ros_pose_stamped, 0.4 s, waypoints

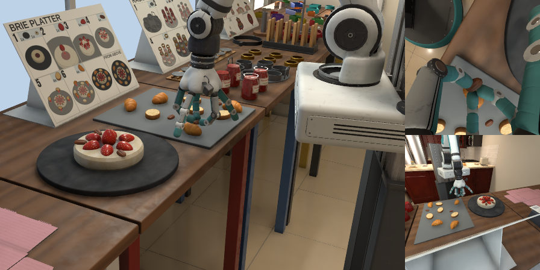R 397 -57 922, 2 5 -100, 82 -58 -1, 13, tips 0 -14 132, 104 -34 136, 8 12 132, -9 12 132, -104 -34 136. Camera 211 1123 1413, 13 -91 -40, -99 -16 4
pose: {position: {x: 0.3966, y: -0.0569, z: 0.9223}, orientation: {x: -0.888, y: -0.459, z: -0.020, w: 0.018}}
gripper: {position: 0.0130}
thumb: {thumb_x: 0.0000, thumb_y: -0.0139, thumb_z: 0.1322}
index: {index_x: 0.1040, index_y: -0.0342, index_z: 0.1363}
middle: {middle_x: 0.0085, middle_y: 0.0119, middle_z: 0.1321}
ring: {ring_x: -0.0087, ring_y: 0.0121, ring_z: 0.1324}
little: {little_x: -0.1038, little_y: -0.0337, little_z: 0.1364}

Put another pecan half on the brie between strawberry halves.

pose: {position: {x: 0.5369, y: 0.0119, z: 0.9599}, orientation: {x: -0.864, y: -0.493, z: -0.076, w: 0.070}}
gripper: {position: 0.0100}
thumb: {thumb_x: 0.0000, thumb_y: -0.0119, thumb_z: 0.1314}
index: {index_x: 0.1037, index_y: -0.0342, index_z: 0.1365}
middle: {middle_x: 0.0084, middle_y: 0.0109, middle_z: 0.1317}
ring: {ring_x: -0.0076, ring_y: 0.0102, ring_z: 0.1313}
little: {little_x: -0.1039, little_y: -0.0336, little_z: 0.1363}
